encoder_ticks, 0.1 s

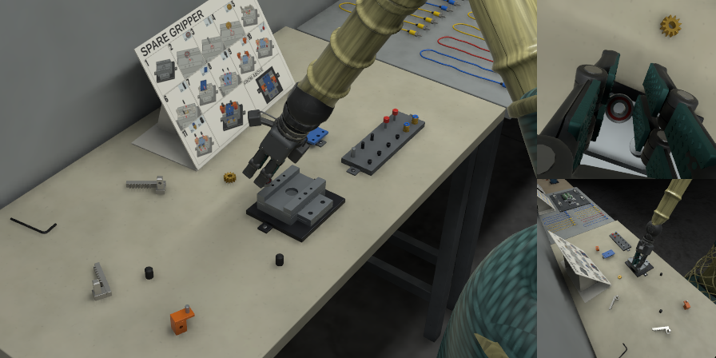R joints 144 5 -2 114 60 -5 -76, 780 -256 104, 46 8 -88, 19 -98 1, 24. Torso joints 613. Base. Camera -110 747 1164, 51 -59 -63, -75 -66 0
3687,2111,2023,3347,2736,1993,1184,24,613,0,0,2048

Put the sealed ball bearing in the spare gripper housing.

3709,2156,2010,3387,2768,2043,1165,0,612,0,0,2048
